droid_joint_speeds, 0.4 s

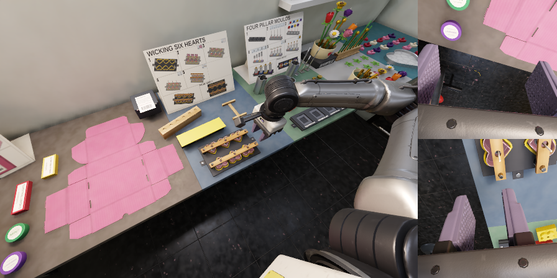R joints 111 83 -111 134 91 -88 -30, 346 -374 955, 0 0 -100, 98 -17 0, 32. L joints 101 48 -93 69 95 -97 21, 620 407 1043, 0 0 -100, 0 -100 0, 94. Torso joints 265. Camera 215 -42 1400, 42 -32 -85, -61 -79 0

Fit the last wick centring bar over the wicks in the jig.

[0.05, 0.42, 0.15, -0.05, 0.02, -0.25, -0.45, 0.66, 0.00, 0.00, 0.00, -0.01, 0.00, 0.00, 0.00, 0.00, 0.000]
